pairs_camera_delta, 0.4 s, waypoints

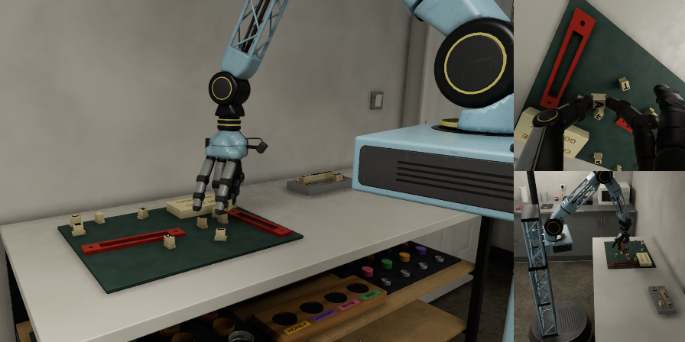R -76 69 1069, -3 99 16, -39 14 -91, 18, tips 0 -22 176, 30 100 174, 0 19 178, -30 100 173. Base. Camera 395, 2 -98 -21

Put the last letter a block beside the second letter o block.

position x=+75 y=-20 z=+101 rotation rx=-0.1 ry=+23.8 rz=+5.1 grip=-15 thumb thumb_x=+0 thumb_y=+5 thumb_z=-2 index index_x=+0 index_y=+0 index_z=+0 middle middle_x=+0 middle_y=-7 middle_z=-2 ring ring_x=+0 ring_y=+0 ring_z=+0 | base forward=+0 left=+0 turn_left=+0.0
